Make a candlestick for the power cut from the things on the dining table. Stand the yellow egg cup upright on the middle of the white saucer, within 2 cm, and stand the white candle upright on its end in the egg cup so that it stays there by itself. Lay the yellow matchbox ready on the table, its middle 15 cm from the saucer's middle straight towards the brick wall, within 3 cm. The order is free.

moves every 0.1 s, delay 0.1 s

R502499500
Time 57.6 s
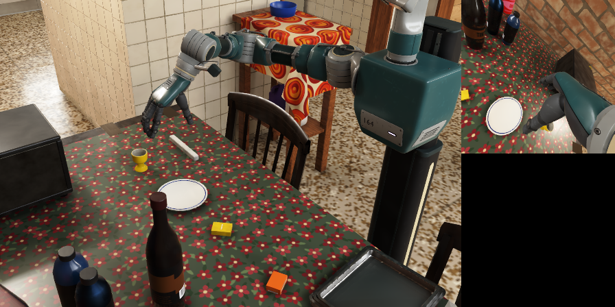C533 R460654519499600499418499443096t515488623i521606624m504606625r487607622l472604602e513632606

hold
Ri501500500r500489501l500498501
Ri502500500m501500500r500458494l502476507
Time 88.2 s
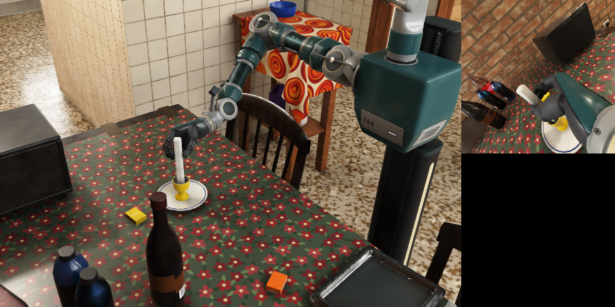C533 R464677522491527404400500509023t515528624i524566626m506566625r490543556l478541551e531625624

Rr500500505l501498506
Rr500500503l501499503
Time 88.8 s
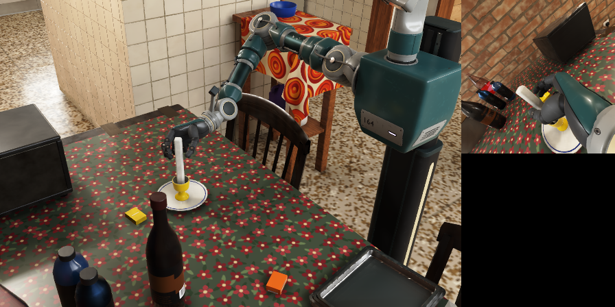C533 R464677523491527404400500509034t515522624i524571626m506571625r490541562l478539556e531625624

R503494514r500500502l501500502
R504492522t499500500i500500499m500500499
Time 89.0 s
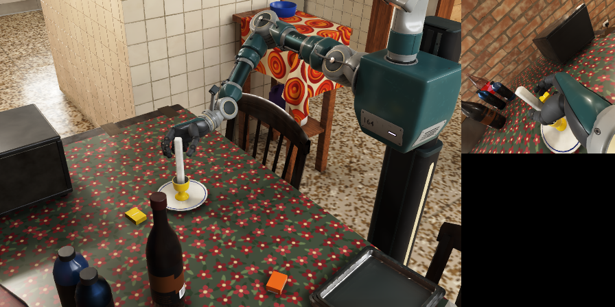C533 R464677525491527404400500509045t515517624i523577626m506577625r490541564l478539558e533621625

R505487532t500496500i500504500m500504500
R505483538t500495500i500505500m500505500r500499501
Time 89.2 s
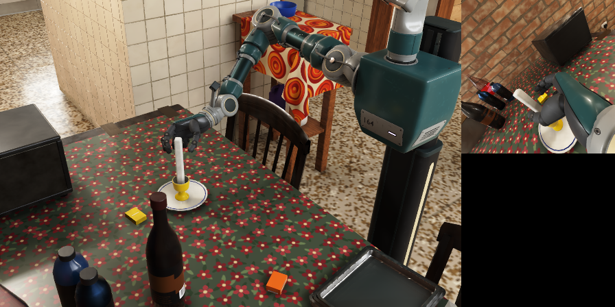C533 R464675529491527404400500509046t515516624i523577625m506577625r490541565l479539559e534619626

R505481540
R505481538
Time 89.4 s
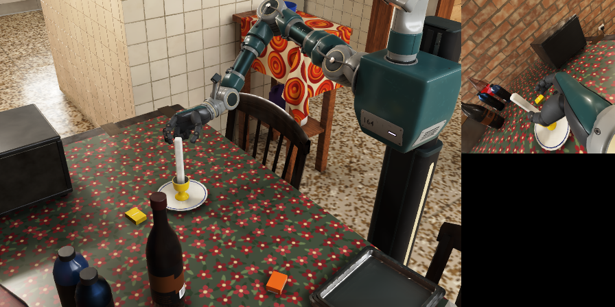C533 R465672537491527404400500509052t515513624i523580625m506580625r490541565l479539559e539611627

R504485530
R503490519
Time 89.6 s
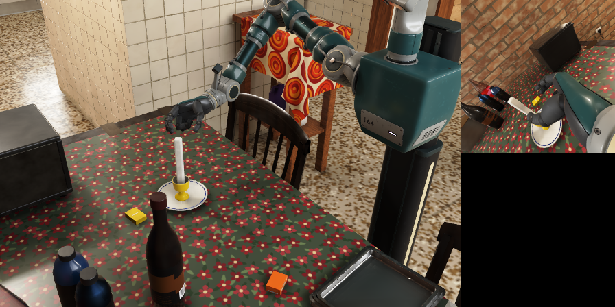C533 R466668546491527404400500509056t515511624i523582625m506582625r490540566l479539559e543604628

R502495509
R501497503
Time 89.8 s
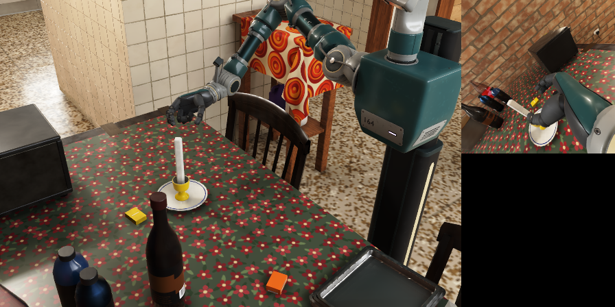C533 R466666551491527404400500509056t515511624i523582625m506582625r490540566l479539559e545600628

hold
hold
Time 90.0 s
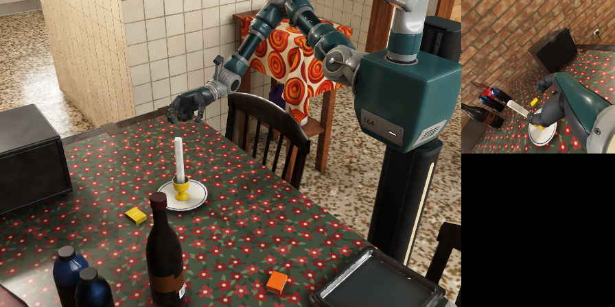C533 R466665551491527404400500509056t515511624i523582625m506582625r490540566l479539559e546599627

R501500499
hold
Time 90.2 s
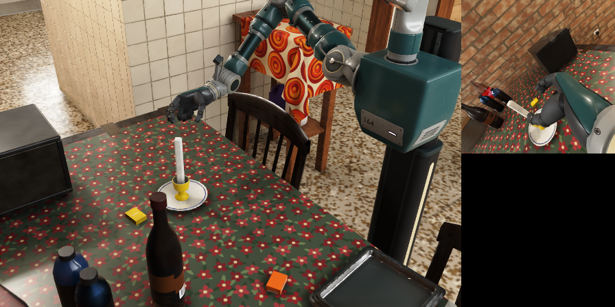C533 R466665551491527404400500509056t515511624i523582625m506582625r490540566l479539559e546599627

hold
hold
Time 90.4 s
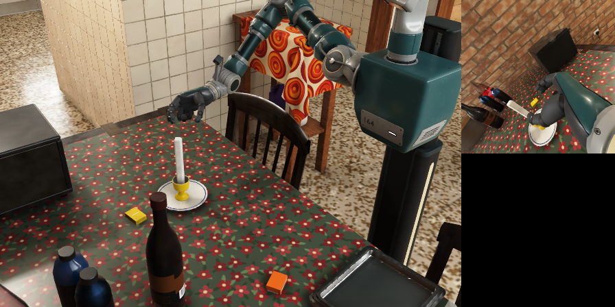C533 R466665551491527404400500509056t515511624i523582625m506582625r490540566l479539559e546600627

hold
hold
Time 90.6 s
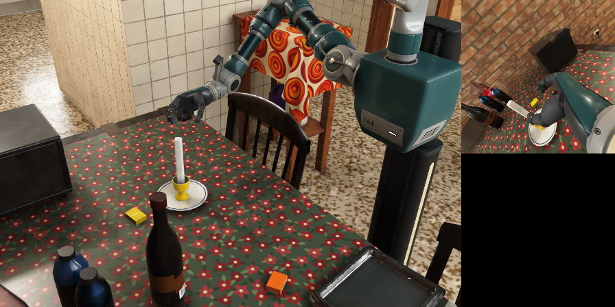C533 R466665551491527404400500509056t515511624i523582625m506582625r490540566l479539559e546600627

hold
hold
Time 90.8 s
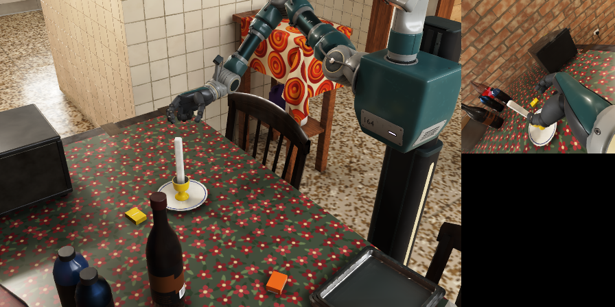C533 R466665551491527404400500509056t515511624i523582625m506582625r490540566l479539559e546600627

done
